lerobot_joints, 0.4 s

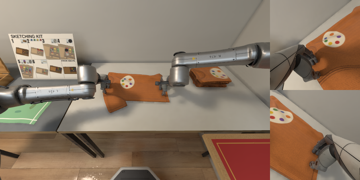R joints 87 62 -92 115 -128 64 -92, 589 -174 17, 1 0 -100, 100 -4 1, 31, tips 15 27 134, 25 74 136, 6 74 135, -11 74 131. L joints 57 61 -70 128 35 -77 82, 603 187 17, 1 0 -100, -100 4 -1, 31, tips 15 -27 134, 25 -74 135, 7 -74 136, -11 -75 132. Torso joints 581. Base. Head 0 46. Camera 134 0 501, 69 0 -72, 0 -100 0
{"right_j1.pos": 87.0, "right_j2.pos": 61.8, "right_j3.pos": -91.7, "right_j4.pos": 115.1, "right_j5.pos": -128.1, "right_j6.pos": 64.1, "right_j7.pos": -92.5, "right_grip.pos": 29, "right_thumb_x.pos": 14.7, "right_thumb_y.pos": 27.3, "right_thumb_z.pos": 134.2, "right_index_x.pos": 24.6, "right_index_y.pos": 73.8, "right_index_z.pos": 135.9, "right_middle_x.pos": 6.4, "right_middle_y.pos": 74.4, "right_middle_z.pos": 135.0, "right_ring_x.pos": -11.3, "right_ring_y.pos": 74.4, "right_ring_z.pos": 131.1, "left_j1.pos": 56.7, "left_j2.pos": 61.2, "left_j3.pos": -69.6, "left_j4.pos": 128.2, "left_j5.pos": 34.8, "left_j6.pos": -76.8, "left_j7.pos": 82.5, "left_grip.pos": 30, "left_thumb_x.pos": 14.7, "left_thumb_y.pos": -27.1, "left_thumb_z.pos": 134.2, "left_index_x.pos": 24.9, "left_index_y.pos": -73.9, "left_index_z.pos": 135.3, "left_middle_x.pos": 6.5, "left_middle_y.pos": -74.3, "left_middle_z.pos": 135.5, "left_ring_x.pos": -11.1, "left_ring_y.pos": -74.5, "left_ring_z.pos": 131.6, "t1.pos": 581.1, "forward.pos": 0.0, "left.pos": 0.0, "turn_left.pos": 0.0, "pan.pos": 0.1, "tilt.pos": 46.1}

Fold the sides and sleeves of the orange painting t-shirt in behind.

{"right_j1.pos": 86.8, "right_j2.pos": 61.6, "right_j3.pos": -91.8, "right_j4.pos": 114.7, "right_j5.pos": -127.7, "right_j6.pos": 63.8, "right_j7.pos": -92.8, "right_grip.pos": 21, "right_thumb_x.pos": 15.7, "right_thumb_y.pos": 32.3, "right_thumb_z.pos": 134.2, "right_index_x.pos": 24.7, "right_index_y.pos": 69.2, "right_index_z.pos": 135.3, "right_middle_x.pos": 6.4, "right_middle_y.pos": 70.3, "right_middle_z.pos": 135.0, "right_ring_x.pos": -11.3, "right_ring_y.pos": 69.8, "right_ring_z.pos": 131.1, "left_j1.pos": 56.6, "left_j2.pos": 61.1, "left_j3.pos": -69.7, "left_j4.pos": 128.1, "left_j5.pos": 34.8, "left_j6.pos": -76.7, "left_j7.pos": 82.5, "left_grip.pos": 21, "left_thumb_x.pos": 15.7, "left_thumb_y.pos": -32.3, "left_thumb_z.pos": 134.1, "left_index_x.pos": 24.8, "left_index_y.pos": -68.9, "left_index_z.pos": 135.3, "left_middle_x.pos": 6.5, "left_middle_y.pos": -70.3, "left_middle_z.pos": 135.6, "left_ring_x.pos": -11.1, "left_ring_y.pos": -68.5, "left_ring_z.pos": 131.6, "t1.pos": 580.6, "forward.pos": 0.0, "left.pos": 0.2, "turn_left.pos": 0.0, "pan.pos": 0.0, "tilt.pos": 46.1}
